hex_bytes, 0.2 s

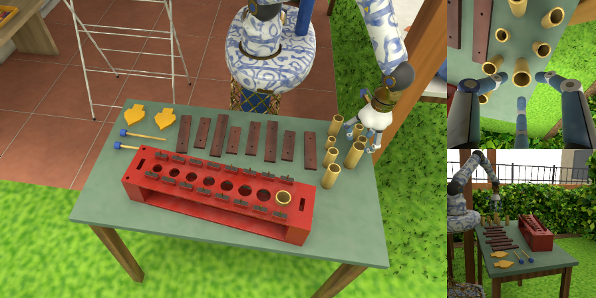R 434 762 621, 0 100 0, 94 0 -35, 53, tips 0 -35 146, 30 17 146, -30 18 147. Base. Camera 901, 0 79 61, 100 0 0

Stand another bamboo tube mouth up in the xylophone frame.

802803844800800800A6E8008008007E97ED80181B7E5801800800800
